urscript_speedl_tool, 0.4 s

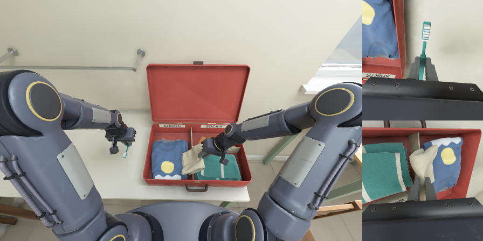R 100 676 338, -50 86 1, -86 -50 0, 10. L -255 627 382, 0 98 17, -100 0 1, 11. Base. Head 0 50. Camera 821, 0 77 64, 100 0 0

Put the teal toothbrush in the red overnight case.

speedl(in_tool([0.001, -0.118, 0.008, 0.02, 0.00, 0.00]), a=5) # right
rq_move(240) # right
speedl(in_tool([0.000, 0.000, 0.000, 0.00, 0.00, 0.00]), a=5) # left
rq_move(254) # left
set_base([0.000, 0.000, 0.000])
set_head([0.00, 0.00])
